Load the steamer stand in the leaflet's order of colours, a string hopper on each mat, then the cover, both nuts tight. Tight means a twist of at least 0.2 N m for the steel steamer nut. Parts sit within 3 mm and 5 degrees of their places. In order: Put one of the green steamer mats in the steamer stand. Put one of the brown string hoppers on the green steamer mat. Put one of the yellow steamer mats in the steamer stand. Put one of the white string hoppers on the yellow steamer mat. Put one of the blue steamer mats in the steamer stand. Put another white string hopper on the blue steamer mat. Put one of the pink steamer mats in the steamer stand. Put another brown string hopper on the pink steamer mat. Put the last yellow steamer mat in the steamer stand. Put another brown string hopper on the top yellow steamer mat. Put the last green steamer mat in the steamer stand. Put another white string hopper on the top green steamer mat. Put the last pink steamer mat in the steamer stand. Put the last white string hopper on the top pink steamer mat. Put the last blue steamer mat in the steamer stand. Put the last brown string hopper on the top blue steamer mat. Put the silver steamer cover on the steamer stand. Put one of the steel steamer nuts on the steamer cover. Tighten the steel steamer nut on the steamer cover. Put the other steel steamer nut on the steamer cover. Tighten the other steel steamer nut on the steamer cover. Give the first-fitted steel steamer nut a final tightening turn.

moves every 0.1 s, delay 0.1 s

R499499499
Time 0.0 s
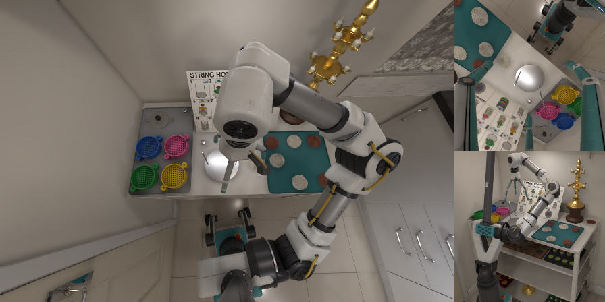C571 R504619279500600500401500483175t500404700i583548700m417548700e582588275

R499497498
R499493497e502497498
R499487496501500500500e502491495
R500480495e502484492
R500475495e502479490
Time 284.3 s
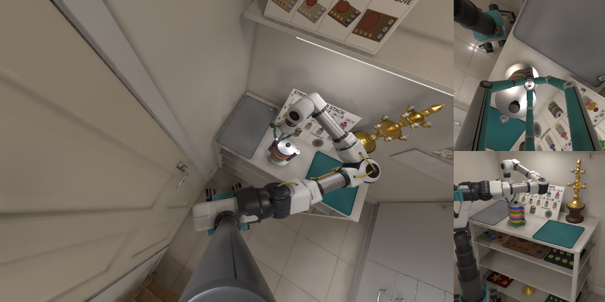C571 R573707339500600500558500581021t500483699i516507699m486509699e635656280

R499498498501574500500
R499498498500574500500
R499498498500573500500t500510497i487497496m512491495
R499498498500573500500t500512496i485496495m513490494
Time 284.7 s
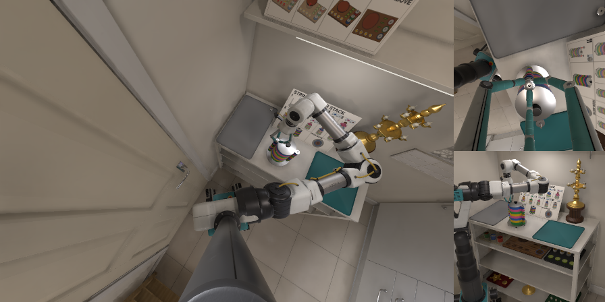C571 R573707339500600500599500513021t500483699i515508699m486508699e636655280

R499498498500573499500t500513496i483495494m515489494
R499498498500573499500
R499498498500573500500
R499498498500574500500
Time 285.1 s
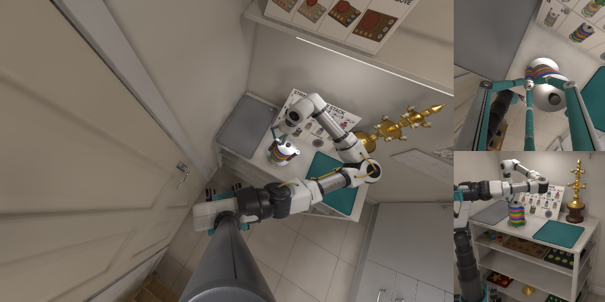C571 R573708339500600500577500437021t500483699i515507698m486508699e636655280

R499497498500574500500
R499497498500573500500
R499498498500573500500
R499498498500573500500
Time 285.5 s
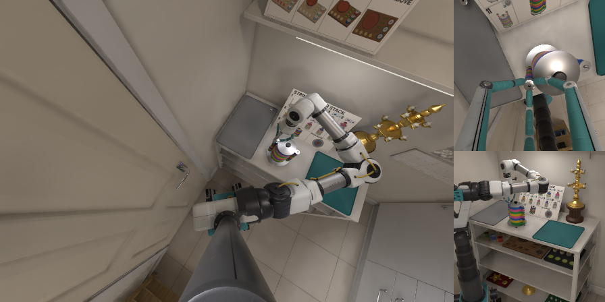C571 R573707339500600500507500400021t500483699i515508698m485508699e636655280

R499497498500573500500
R498497498500573500500
R498497498499573500500
R498498498499574500500t500511497i486496496m514489494
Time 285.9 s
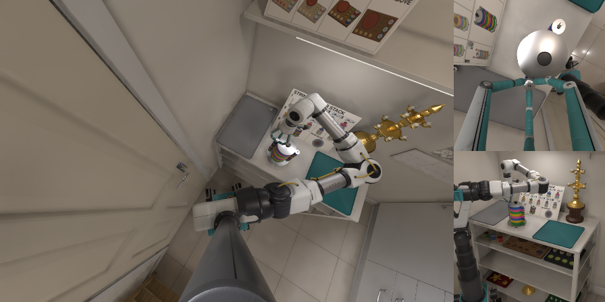C571 R573708339500600500432500427021t500483699i514508698m485508699e635655280

R498498499500574500500t500512496i484495495m516488493
R498497499500573500500
R498497499500573500500
R499497499500569500500
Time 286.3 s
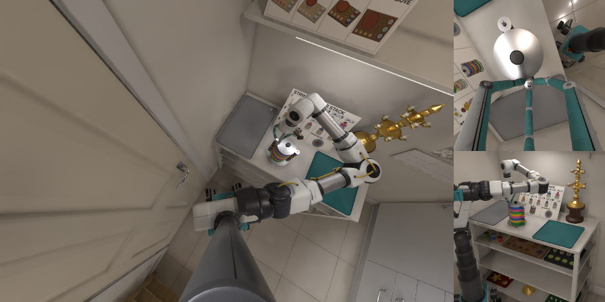C571 R572708339500600500400500500021t500483699i514508699m485508699e635656280

R499497499500551500500t500508498i490498497m511492496
hold
R499498499500512500500i489498496
Rm511491495
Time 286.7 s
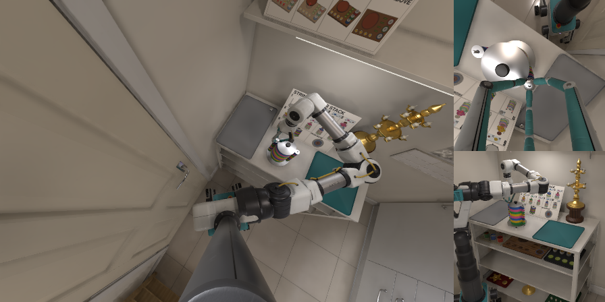C571 R573707339500600500414500551021t500483699i515509699m485508700e635656280

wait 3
Rt500504499i494498498m506496498
Rt500499500i500499500m500500501
Ri501500500m499500500
Rt500498500i501501500m499500500
Rt500498500i501502500m498501499
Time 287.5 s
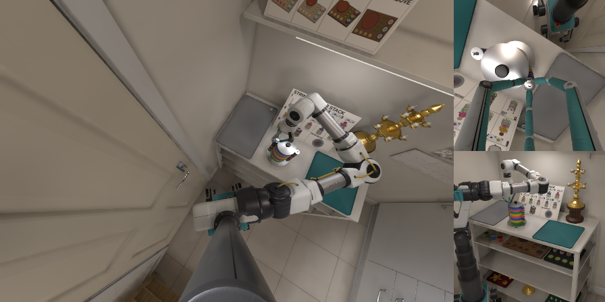C571 R573707339500600500415500552025t500482699i516509699m483509700e635656280

Rt500498500i502502500m498501500
Rm498501500
Rt500498500i501500500m498501500
R498499499500488500500i501500500m499501500
R498499499500468500500
R498499499500449500500
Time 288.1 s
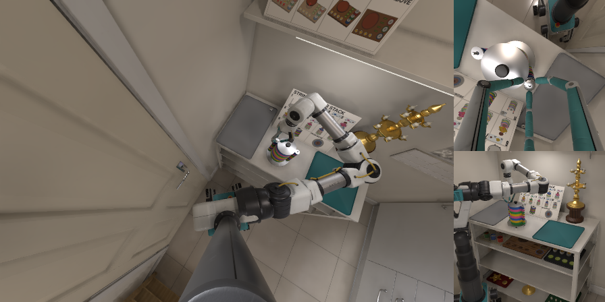C571 R573707339500600500413500550031t500478699i518511699m481511700e635656280

R499499499500437500500
R499498499500433500500
R499498499500431500500e503493497
R498498499500431500500
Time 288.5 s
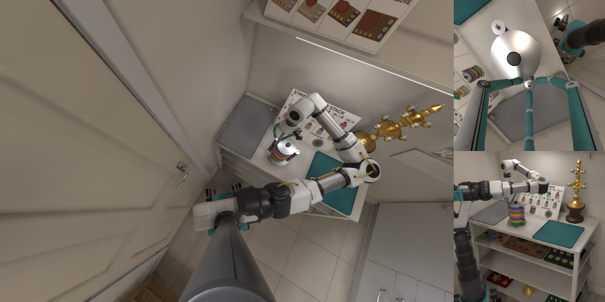C571 R573707339500600500400500491032t500478699i519511699m481511700e635656280

R498499499501431500500
R499499498501431500500
R499499498501431500500
R499498498500431500500
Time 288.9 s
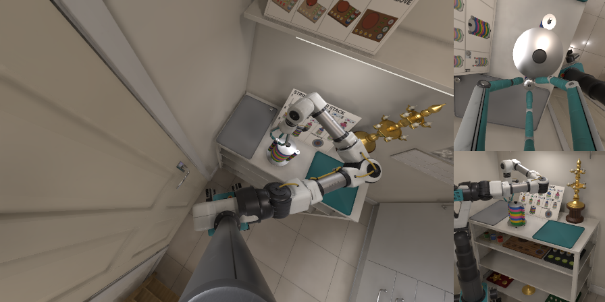C571 R573707339500600500435500424032t500478699i519511699m481511700e635655280

R498498499500431500500
R498499499500430500500
R499499499501430500500
R499499499501442500500
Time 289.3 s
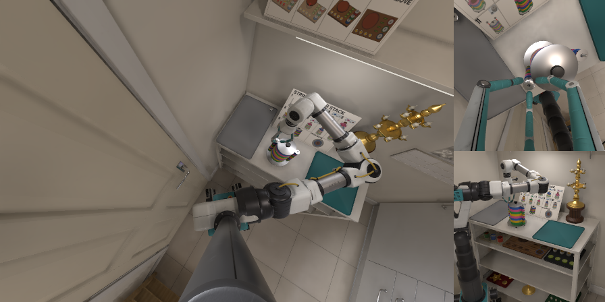C571 R573707339500600500497500400032t500478699i519511699m481511700e635655280

R499498499500463500500
hold
hold
Rt500504500i496498500m505497500
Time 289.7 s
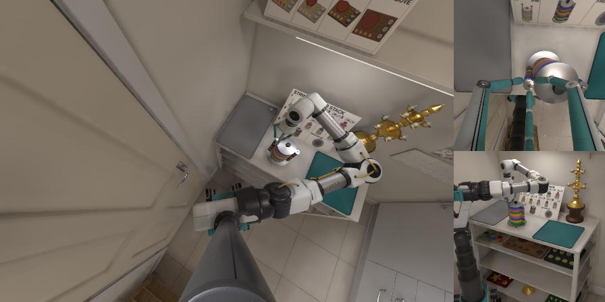C571 R573707339500600500554500416032t500478699i519511699m481511700e635655280

hold
Rt500504500i497498500
Rt500502499i498499499m503498498
Rt500506498i493496498m508495497
Rt500508497i490494496m511493495
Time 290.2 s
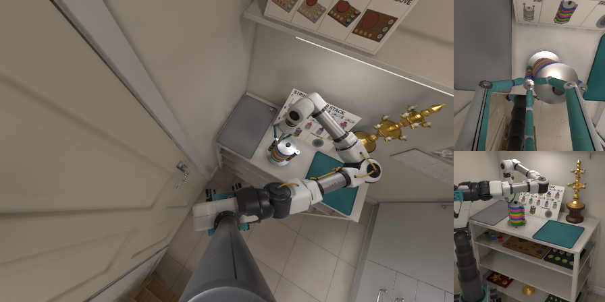C571 R573707339500600500556500417024t500481699i515509699m484509700e635655280

R499499499501511500500t500508498m512493496
R499499499501532500500
R499498499500551500500t500508498m510493496
R499498499500563500500
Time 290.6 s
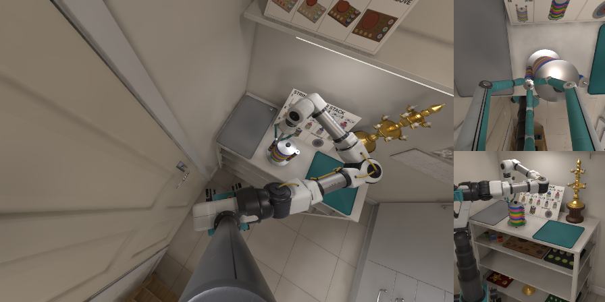C571 R573707339500600500539500408021t500482699i514508698m486509699e636655280

R499498499500567500500
R499498499500569499500
R499498499500569499500
R499498499500570500500t500509497i490494496m512491495
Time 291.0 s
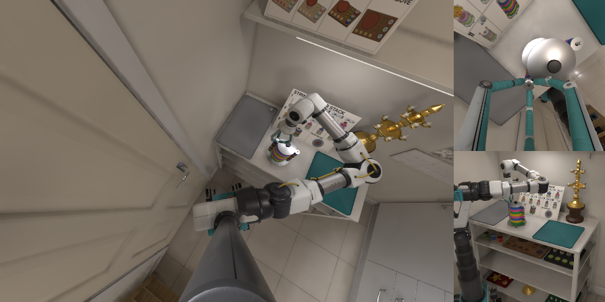C571 R573707339500600500467500406021t500482699i514509698m486509699e636655280

R499498499500570500500t500511497i488492496m514490495
R500498499500570500500t500512496i486491495m515489494
R499498499500569500500
R499498499500569500500
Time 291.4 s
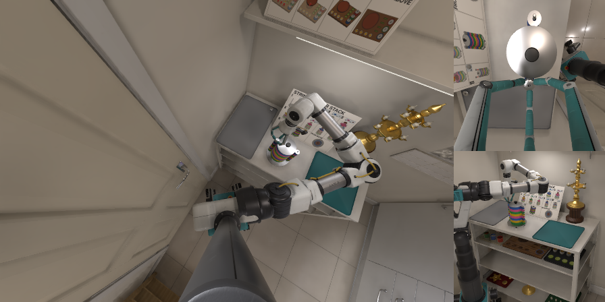C571 R573707339500600500410500456021t500483698i514509699m486509699e636655280

R499498498500569500500m515488494
R499498498500569500500
R499498498500558500500
R499498498500537500500
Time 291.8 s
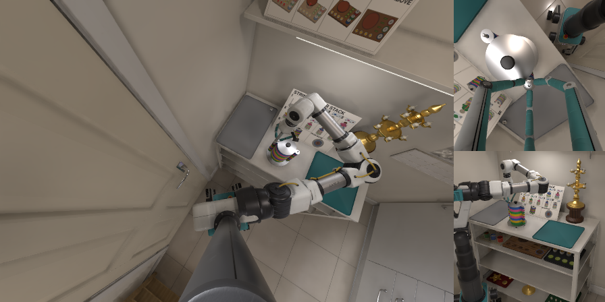C571 R573708339500600500405500531021t500483698i513509699m486509699e636655280

R499498498500518500500
hold
hold
hold
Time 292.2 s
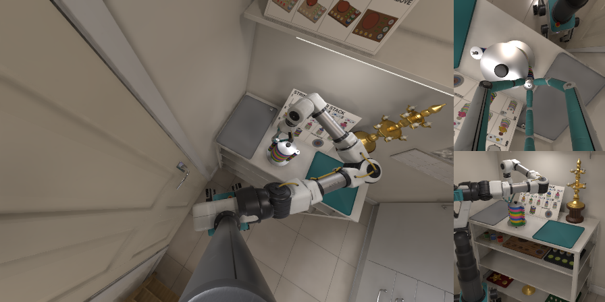C571 R573708339500600500415500552021t500483698i514509699m486509699e636655280

hold
hold
Re502492495
hold
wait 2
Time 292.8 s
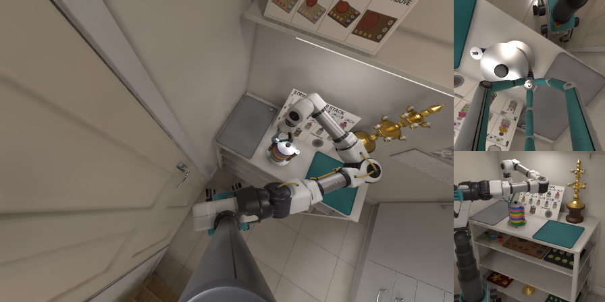C571 R573708339500600500415500553021t500483698i514509699m486509699e636655280

hold
hold
hold
hold
hold
hold
hold
hold
hold
Ri487490494m515487493
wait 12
Rt500507498i492493497m510491496
Rt500502499i498498499m502498499
Rt500499500i501500500m499500500
Rt500499500i501501500m499501500
Rt500498500i502501500m499500500
Rt500497500i502501500m498500500
